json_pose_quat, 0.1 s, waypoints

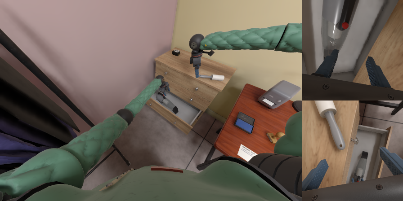R 744 -440 797, -13 -32 -94, -90 43 -2, 108. L 873 -278 453, 1 -45 -89, 63 -69 36, 58. Camera 139 -15 1244, 63 -8 -77, -12 -99 0
{"right": {"position": [0.744, -0.440, 0.797], "rotation": [0.141, 0.522, -0.835, 0.103], "gripper": 0.108}, "left": {"position": [0.873, -0.278, 0.453], "rotation": [0.222, 0.915, 0.328, -0.074], "gripper": 0.058}}

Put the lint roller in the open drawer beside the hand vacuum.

{"right": {"position": [0.742, -0.547, 0.812], "rotation": [0.196, 0.578, -0.787, 0.093]}, "left": {"position": [0.849, -0.303, 0.468], "rotation": [0.211, 0.908, 0.347, -0.101]}}
